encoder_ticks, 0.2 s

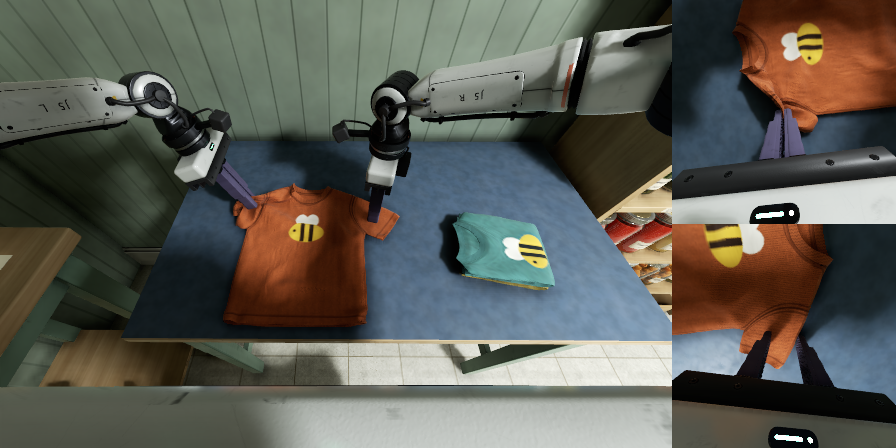R joints 100 16 -120 78 -74 67 -18, 519 -91 16, 0 0 -100, 96 -27 0, 44. L joints 95 44 -111 84 -67 62 -59, 525 192 34, 0 -34 -94, -100 1 -1, 3. Torso joints 322. Base. Head 0 54. Camera 143 0 481, 58 0 -81, 0 -100 0
3186,2232,688,2936,1211,2806,1840,44,3130,2548,790,3001,1286,2753,1378,3,322,0,0,2048,2047,2667

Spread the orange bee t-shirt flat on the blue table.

3185,2231,687,2936,1210,2805,1840,34,3130,2548,790,3001,1286,2753,1378,0,322,0,0,2048,2047,2667
